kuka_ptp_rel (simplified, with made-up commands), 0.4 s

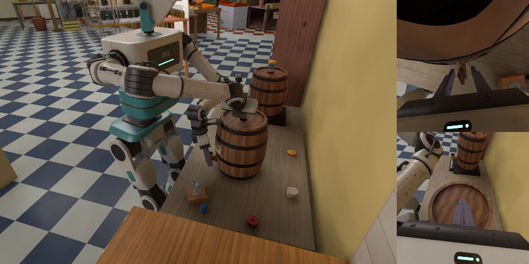R joints 101 22 -113 84 -34 42 -67, 485 81 289, -10 72 -68, 99 16 3, 0. L joints 53 5 -87 94 43 -100 127, 371 -14 63, 17 15 -97, 64 -77 0, 50. Torso joints 358. Base. Camera 799 -785 787, -45 71 -54, 85 53 -1

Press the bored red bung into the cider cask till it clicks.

R: PTP_REL {A1 6.52, A2 4.85, A3 -3.58, A4 -0.22, A5 0.19, A6 3.75, A7 6.56}
R: GRIP(65.8)
L: PTP_REL {A1 0.16, A2 -0.05, A3 0.30, A4 0.65, A5 0.23, A6 -0.71, A7 0.27}
